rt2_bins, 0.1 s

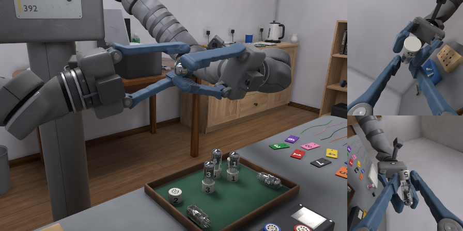R 632 158 265, 1 98 19, 6 -19 98, 24. L 681 146 254, 30 -95 11, -31 -21 -93, 20. Camera 1081 -72 346, -85 41 -34, 43 90 1

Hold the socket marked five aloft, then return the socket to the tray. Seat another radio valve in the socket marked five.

0 128 128 128 128 128 128 255 127 129 128 128 128 128 255
